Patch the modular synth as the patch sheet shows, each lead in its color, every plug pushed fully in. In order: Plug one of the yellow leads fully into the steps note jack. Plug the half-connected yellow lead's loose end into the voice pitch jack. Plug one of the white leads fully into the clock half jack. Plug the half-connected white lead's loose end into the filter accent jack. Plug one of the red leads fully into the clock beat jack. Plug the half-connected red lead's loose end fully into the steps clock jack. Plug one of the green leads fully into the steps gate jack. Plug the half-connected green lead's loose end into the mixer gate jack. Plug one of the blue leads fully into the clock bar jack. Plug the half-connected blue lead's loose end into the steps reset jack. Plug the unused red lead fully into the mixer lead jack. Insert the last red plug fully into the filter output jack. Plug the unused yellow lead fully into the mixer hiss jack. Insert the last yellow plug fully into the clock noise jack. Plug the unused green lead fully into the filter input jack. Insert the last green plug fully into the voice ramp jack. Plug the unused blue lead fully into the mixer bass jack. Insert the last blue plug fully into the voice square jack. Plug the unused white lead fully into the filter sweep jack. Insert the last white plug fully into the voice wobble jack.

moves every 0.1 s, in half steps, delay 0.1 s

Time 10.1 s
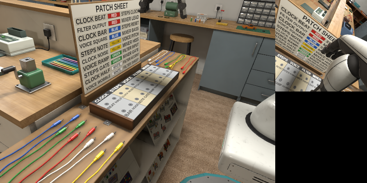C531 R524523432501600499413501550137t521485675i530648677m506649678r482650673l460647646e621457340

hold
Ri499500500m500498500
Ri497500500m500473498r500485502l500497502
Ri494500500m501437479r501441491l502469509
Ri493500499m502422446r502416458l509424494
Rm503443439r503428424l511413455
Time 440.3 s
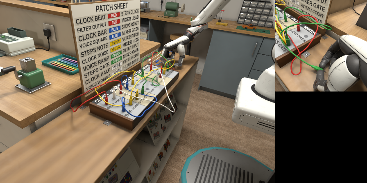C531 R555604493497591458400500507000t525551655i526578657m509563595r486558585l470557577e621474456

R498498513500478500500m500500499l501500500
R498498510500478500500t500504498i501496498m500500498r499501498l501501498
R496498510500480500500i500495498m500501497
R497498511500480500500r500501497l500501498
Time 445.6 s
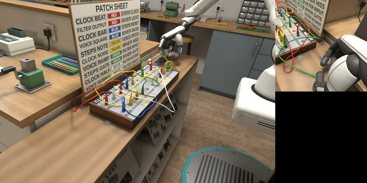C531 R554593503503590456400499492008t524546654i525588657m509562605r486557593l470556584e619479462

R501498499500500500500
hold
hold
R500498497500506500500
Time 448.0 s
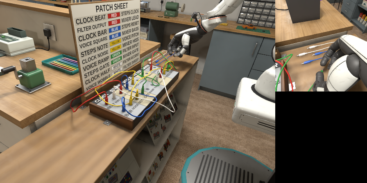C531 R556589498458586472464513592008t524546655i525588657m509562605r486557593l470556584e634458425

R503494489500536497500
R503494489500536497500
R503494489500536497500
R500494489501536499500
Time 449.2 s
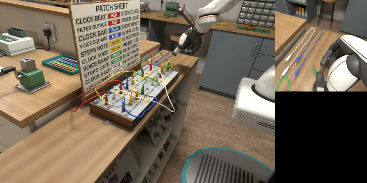C531 R558585493455588513546511588008t524546655i525588657m509562605r486557593l470556584e637456411

R497496491501536499500
R497496491501536499500
R497496491499534499500
R496496493499536499500
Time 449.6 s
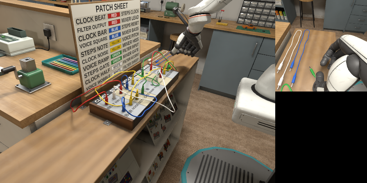C531 R558584492461588526569510572008t524546655i525588657m509562605r486557593l470556584e632456413

R496496493501536499500
R497498494501536499500
R497498494500534500500
R496498496500534500500
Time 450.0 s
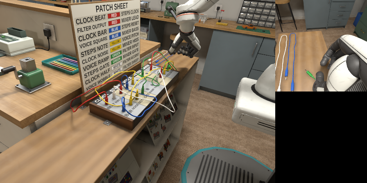C531 R558583490471588537587508549008t524546655i525588657m509562605r486557593l470556584e624458415

R496502496500536497500
R494526497499532493500
R496548499496526490500
R496556501496516490500
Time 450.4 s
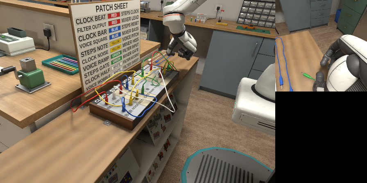C531 R558587489484589543596505526008t524546655i525588657m509562605r486557593l470556584e613462419

R497548503497506491500
R501526501
R503506500499498499500
hold
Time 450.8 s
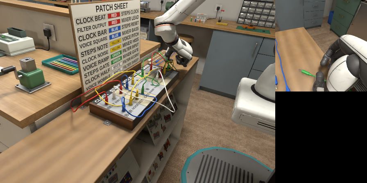C531 R558595490492590542598500521008t524546655i525588657m509562605r486557593l470556584e602468424

R500498500
R500500503
R495508515500502503500
R490518529500506503500
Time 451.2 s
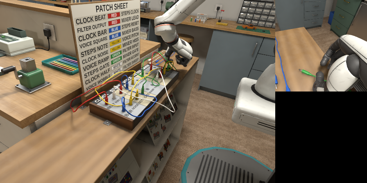C531 R558595490491591541598500521008t524546655i525588657m509562605r486557593l470556584e602468424

R489524535501506501500
R489524532501504501500
R492524524
R495522515500502500500
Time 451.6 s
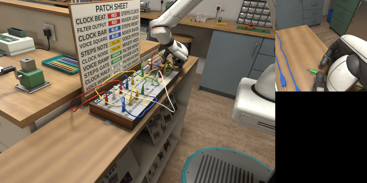C531 R555601497492590542599501517008t524546655i525588657m509562605r486557593l470556584e596472428

R498522507
R500520503499500499500
R501512501
hold
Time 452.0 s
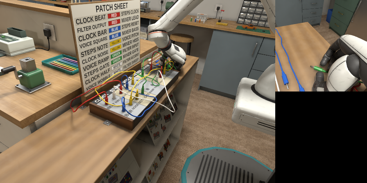C531 R554606499493591542599500516008t524546655i525588657m509562605r486557593l470556584e592476431

hold
hold
Rt500503500i500497500
Rt500505500i501494500
hold
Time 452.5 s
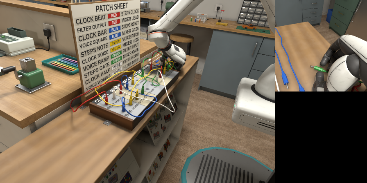C531 R555606499493591542599500516008t524546655i525588657m509562605r486557593l470556584e592476431

Rt500504500i501494500
Ri500494500
Rt500502500i500494500
Rt500503500i501494500
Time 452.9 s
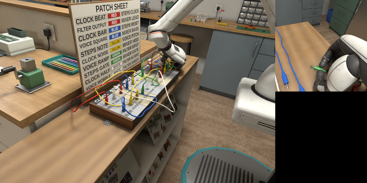C531 R555606499493591542599500516000t525552655i526579657m509562605r486557593l470556584e592476431

Rt500504500i501495499
R501500501t500500499i500498498
Rt500503497i500497497m500500497r500500498l500500498
Ri501496497m500499495r500500496l501500496
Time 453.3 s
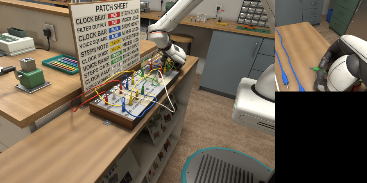C531 R554606499493591542599500516000t524552656i526577658m509562605r486557593l470556584e592476431

R501494499t501505498r500500496
R501488499t501503499i501497499m500500495r500500496l501501496
R503482497i500498499m500500496r500500496l500501497
R503480497r500501497
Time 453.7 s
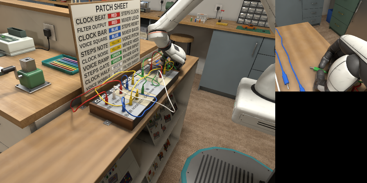C531 R554605499493591542599500516000t525552655i527577657m509561600r486557589l470556580e593476431

R503478494m500501498r500502498
R502478493
R504480490
R504484490
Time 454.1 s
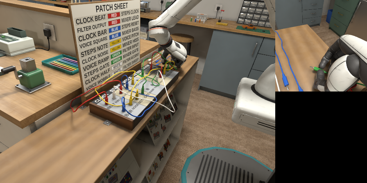C531 R555601498493591541599500516000t525552655i526577657m509562597r486558586l470557578e595473429

R502490493
R501496496
hold
hold
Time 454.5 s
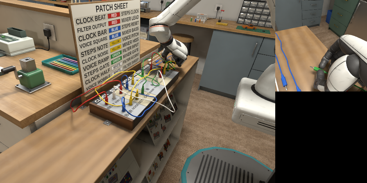C531 R555599496493591542599500516000t525552655i526577657m509562596r486559586l470557578e596472428

hold
R503472500503496503500t500504499i500497499
R507444499503492506500t500505498i500496498m500500498r499501498l500501498
R509418495503488509500t501506498i501495498m500501496r499501497l500501497
R507408493503482509500t501507497i501494497m500500496r499501496
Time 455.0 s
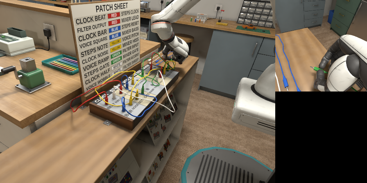C531 R555593496490590542598502519000t524552655i526577657m509562596r486559586l470557578e601469426

R503408486504474507500t501508496i501493496m500500496r500501496l500501497
R499424479504468501500i501492496m500501497
R492446474503466497500t502509495r500502498l500501498
R486466471502466493500i502491495m500501498r500501498
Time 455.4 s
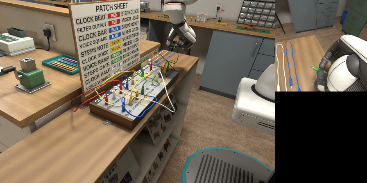C531 R555574493477588541592506538000t524552655i526577657m509563591r486560581l469559574e619459417

R485478470502466490500
R485480470502466490500t501510495
R485480470502466490500
R485480470502466490500
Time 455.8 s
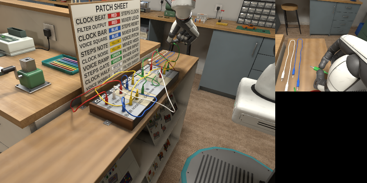C531 R551568486473590535579500562000t525552655i527577657m509564589r486561579l469559573e628457412

R484480469503466489500
R484482469503466489500
R484484469504466490500
R484484469504466490500
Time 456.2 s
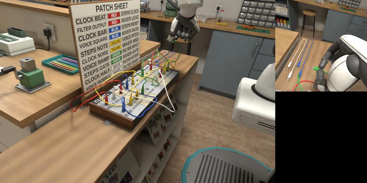C531 R547564479472592529560492580000t525552655i527577657m509564589r486561579l469559573e635456409

R484486469503468489500
R484490469504468487500
R482494470506466486500
R482494470506466486500
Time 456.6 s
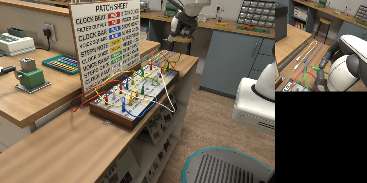C531 R543561472474593526536484592000t525552655i527576657m509564589r486561579l469559573e640455407

R484496469506468486500
R482498467506468486500
R481500468506468486500
R482500470507468485500t501509495i501493497
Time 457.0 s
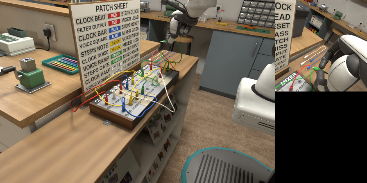C531 R539561465479595525510477597000t525552655i527577657m509564589r486561579l469559573e643455407

R484498469507468485500t501510495i501492496
R482498467507468485500t501509495
R482500467509468486500t502510495
R482500467509468486500
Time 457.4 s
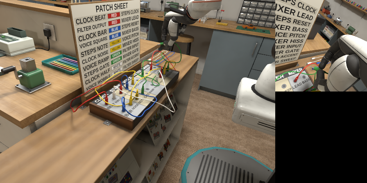C531 R535561458485595526483471594000t525552655i526577657m509564589r486561579l469559573e644455407

R485500467510470485500t501509495i501493496
R482498467510470485500t502510495i502492496
R482500467510468485500t501509495
R484500469512470486500t501508496i501494497
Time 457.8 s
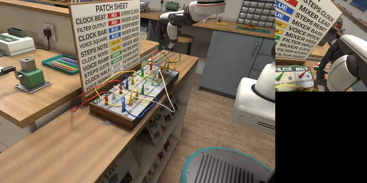C531 R531561450491594532454467583000t525552655i526577657m509564589r486561579l469559573e644455407

R484500466512470486500t501509495i501493496
R484498466512470486500t501510495i501492496
R484500466512470486500
R485500467512470486500
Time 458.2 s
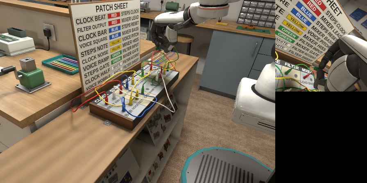C531 R527561442493592540433466566000t525552655i526577657m509564589r486561579l469559573e644455407

R485500467512470486500
R485500467513470488500
R484502466514470486500
R484502466514470486500
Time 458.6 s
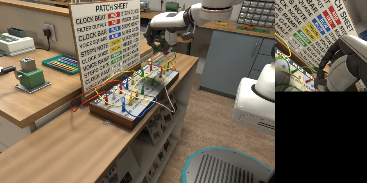C531 R523561435493587548416469545000t525552655i526577657m509564589r486561579l469559573e643455407

R485500467516470488500
R487500466516472488500
R487500466516472488500
R485502467516472488500t501509495i501493496
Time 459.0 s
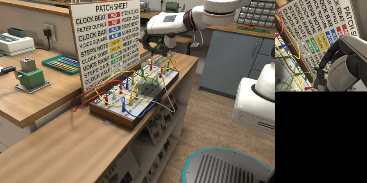C531 R520561429491582557407474524000t525552655i526577657m509564589r486561579l469559573e642455406

R486512471516474488500i501492496
R491524479510482487500t502510495
R493536487507488487500t501509495i501493497
R496544493504492487500t502510495i502492496
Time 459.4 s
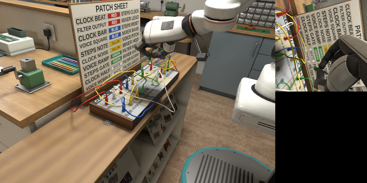C531 R517564423489576564402482504000t525552655i526577657m509564589r486561579l469559573e638456405

R497550497503496489500t501507496i501495497r499501499
R500550500503500489500t501508496i501494497
R500552500503500489500t501507496i500495497
R499550501502500490500t501506497i501496498l501500500
